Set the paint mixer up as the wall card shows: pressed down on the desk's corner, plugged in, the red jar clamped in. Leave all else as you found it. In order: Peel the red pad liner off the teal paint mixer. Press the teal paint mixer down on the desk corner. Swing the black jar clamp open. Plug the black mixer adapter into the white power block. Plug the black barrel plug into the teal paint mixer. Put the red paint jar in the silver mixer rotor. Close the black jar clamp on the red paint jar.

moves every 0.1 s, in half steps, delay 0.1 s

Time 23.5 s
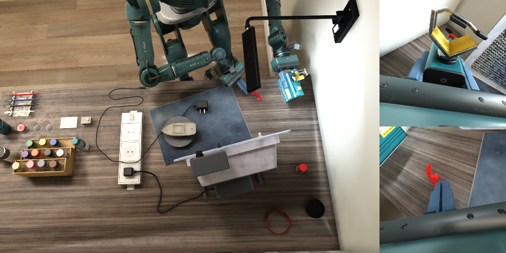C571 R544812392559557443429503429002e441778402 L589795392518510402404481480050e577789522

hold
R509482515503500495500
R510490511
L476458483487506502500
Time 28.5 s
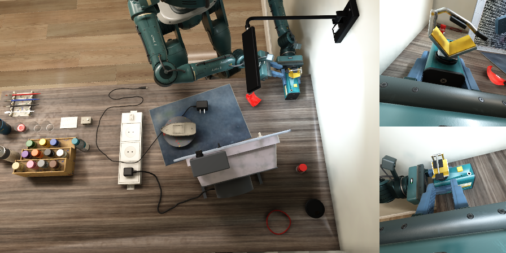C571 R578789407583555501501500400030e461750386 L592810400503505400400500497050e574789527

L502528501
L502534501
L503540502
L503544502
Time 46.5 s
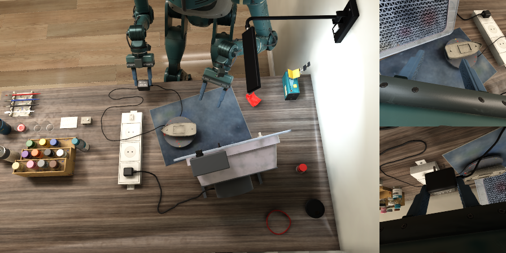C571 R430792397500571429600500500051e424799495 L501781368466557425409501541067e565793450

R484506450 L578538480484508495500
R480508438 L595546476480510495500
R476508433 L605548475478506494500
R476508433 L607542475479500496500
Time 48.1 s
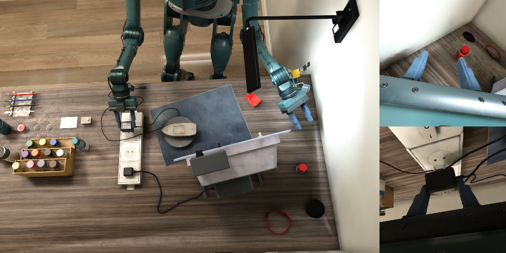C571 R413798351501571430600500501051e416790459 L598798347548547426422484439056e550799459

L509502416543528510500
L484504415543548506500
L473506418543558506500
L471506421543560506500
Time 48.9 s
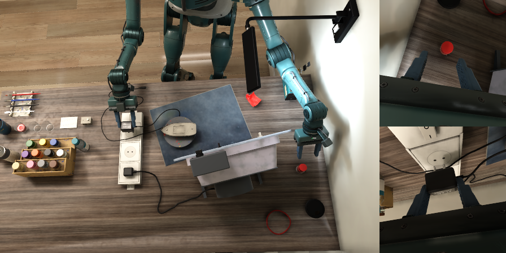C571 R413798351502571429600500502051e416790460 L594799317505586450401500490056e572771416

L498500499500502500500
L498500499
hold
hold
hold
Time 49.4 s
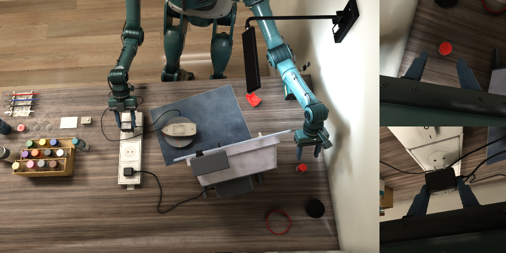C571 R413798351501571429600500502051e416790460 L594799316505587450400500492056e572770414

hold
hold
hold
hold
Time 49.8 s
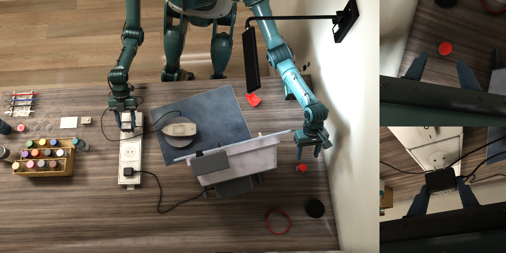C571 R413798351501571429600500502051e416790460 L594799316505586450400500492056e572770414

hold
hold
hold
hold
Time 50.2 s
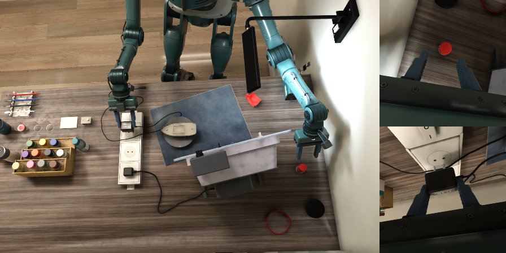C571 R413798351501571429600500502051e416790460 L594799316505586450400500491056e572770414

hold
hold
hold
hold
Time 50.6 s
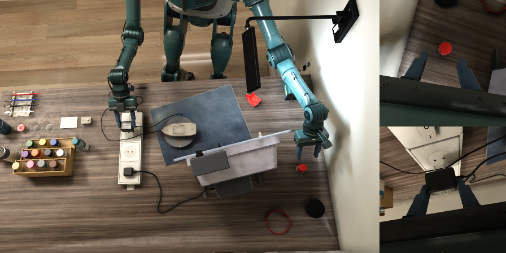C571 R413798351501571429600500502051e416790460 L594799316505586450400500491056e572770414

hold
hold
hold
R502504497501500498500 L496510495493500500488
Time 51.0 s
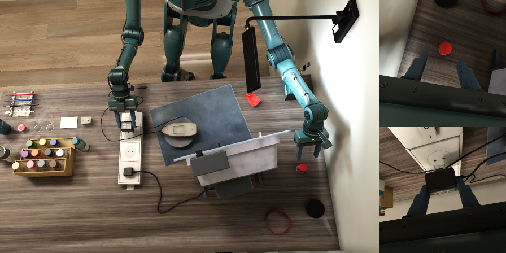C571 R413798351501571429600500502051e416790460 L594799316505586450400500491056e572770414

R504508493 L490522489487500499500
R501508494501498498500 L493536481488500500500
R501508498 L500542474493500500500
R500510500 L502542471
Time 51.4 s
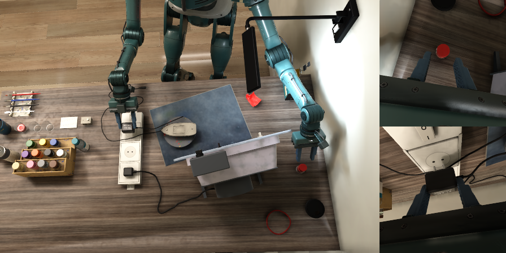C571 R413799350503571430600499502051e416790459 L593804314505583444400500491044e570773416

R500510500 L503542472
L503534476500498500500
L503526483
R500500500 L501514491
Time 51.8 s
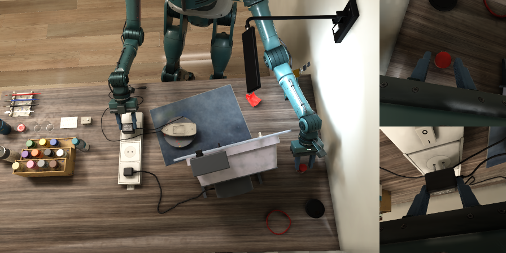C571 R413801350503571430600498502051e416790459 L593813308505582443400500491044e568768411

hold
hold
hold
R503506499
R503514499
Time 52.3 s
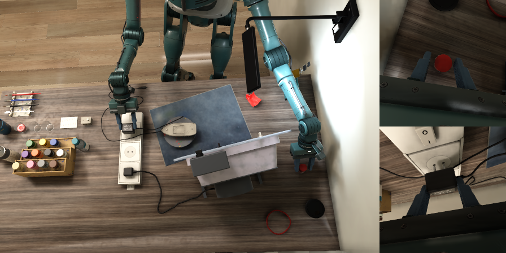C571 R413801350503571430600499502051e416790459 L593815307505582443400500491044e568767410

R502522501
R500526500503500499500
R501534503
R502534504508500498500
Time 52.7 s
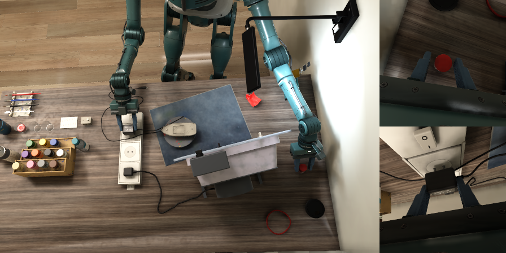C571 R413804350502570429600499502051e416791460 L593815307505582443400500491044e568767410

R502540504
R502542504510500499500
R502548504
R502552504
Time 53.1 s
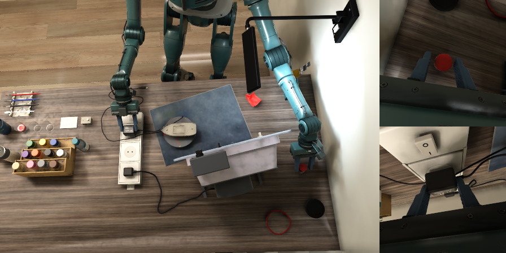C571 R413806350502571429600499502051e416790460 L593814307505582443400500491044e568767410

R502554504
R502556504
R502552504
R502554504 L500502496
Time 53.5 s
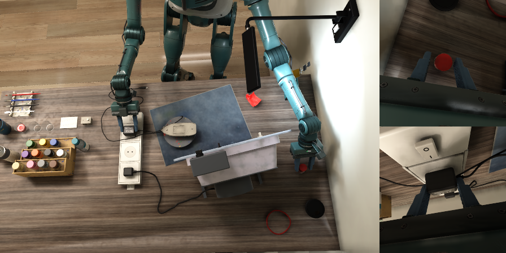C571 R413807350502570429600498502051e416791461 L593814307505582443400500491044e568767410

R502556504
R502556504512498500500
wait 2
R502536504
R502518504
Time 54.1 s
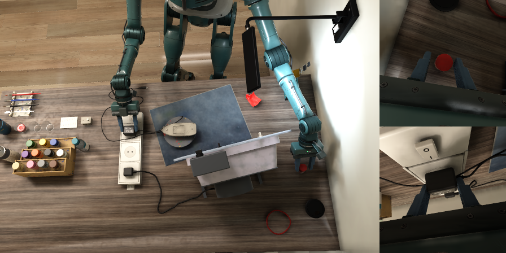C571 R413807350502570429600498502051e416791461 L593814307505582443400500491044e568767410

R502514504
hold
hold
hold
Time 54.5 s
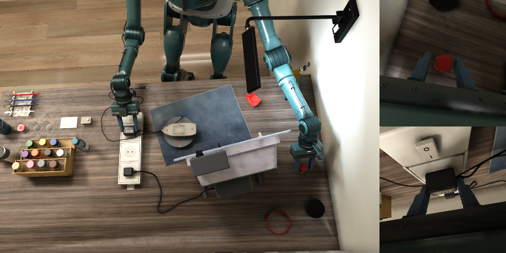C571 R413807350502571430600499502051e416791460 L593815307505582443400500491044e568767410

R500500500500500500500
hold
hold
hold
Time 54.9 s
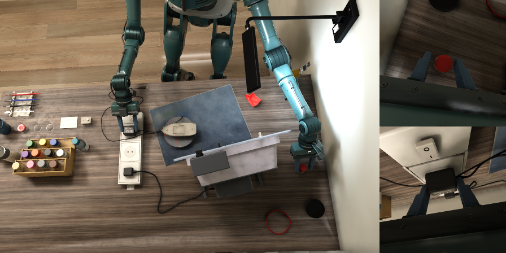C571 R413807350502571430600499502051e416791461 L593815307505582443400500491044e568767410

R500500500500500500513 L498502499500500500481
hold
R501496510507500500500 L498500499
R501486522 L498498499
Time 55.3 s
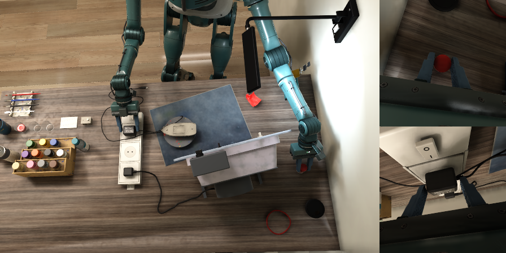C571 R413807350502572430600498502064e416791461 L593815307505582443400500491030e568767410

R502468532500498500500 L498488499
R504460540492496502500 L498474503
R514472542475488506500 L496448518500496507500
R524494541461480509500 L492430535501486517500
